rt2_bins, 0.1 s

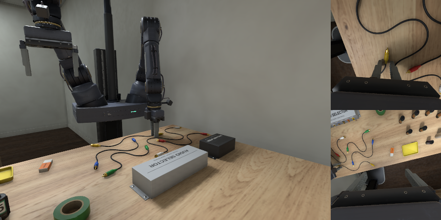R 453 -305 1087, 0 0 -100, 0 -100 0, 110. L 413 67 812, 0 1 -100, 100 -6 0, 22. Camera 1075 -301 1061, -83 53 -17, 54 84 0

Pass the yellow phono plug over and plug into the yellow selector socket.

0 128 128 128 128 128 128 0 128 128 128 128 128 128 255
